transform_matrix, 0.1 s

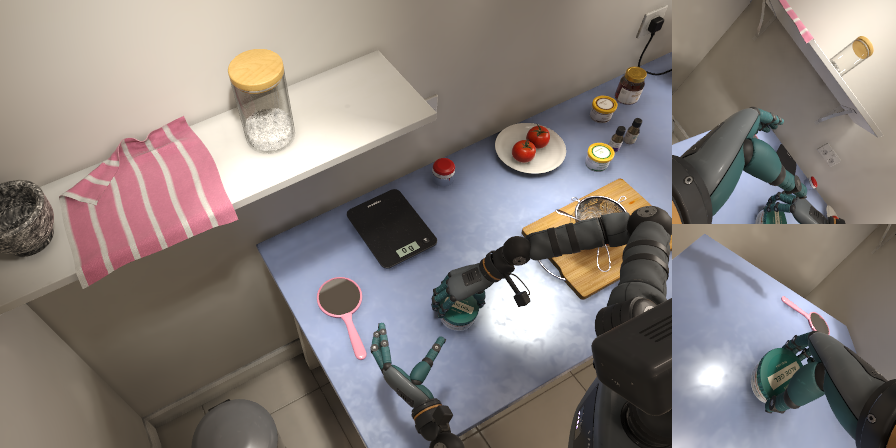R 342 -337 54, 2 0 -100, 90 44 2, 84, tips 13 -1 126, 23 97 126, 4 99 125, -13 95 121, -28 94 107. L 424 -141 254, 3 -100 0, -100 -3 0, 96, tips 15 12 123, 21 -106 124, 4 -106 125, -13 -107 122, -28 -104 102. Camera 337 374 1351, 23 -54 -81, -95 -29 -7
right matrix: -0.440 0.898 0.022 0.342 0.898 0.440 0.002 -0.337 -0.007 0.021 -1.000 0.054; gripper: 0.084; thumb: 0.013 -0.001 0.126; index: 0.023 0.097 0.126; middle: 0.004 0.099 0.125; ring: -0.013 0.095 0.121; little: -0.028 0.094 0.107
left matrix: 0.005 -0.999 0.031 0.424 0.001 -0.031 -1.000 -0.141 1.000 0.005 0.001 0.254; gripper: 0.096; thumb: 0.015 0.012 0.123; index: 0.021 -0.106 0.124; middle: 0.004 -0.106 0.125; ring: -0.013 -0.107 0.122; little: -0.028 -0.104 0.102

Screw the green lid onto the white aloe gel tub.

right matrix: -0.433 0.902 0.010 0.338 0.902 0.433 0.006 -0.337 0.001 0.012 -1.000 0.047; gripper: 0.069; thumb: 0.018 0.051 0.119; index: 0.021 0.069 0.127; middle: 0.005 0.084 0.125; ring: -0.012 0.088 0.122; little: -0.028 0.095 0.107
left matrix: 0.005 -0.999 0.032 0.424 0.001 -0.032 -0.999 -0.141 1.000 0.005 0.001 0.254
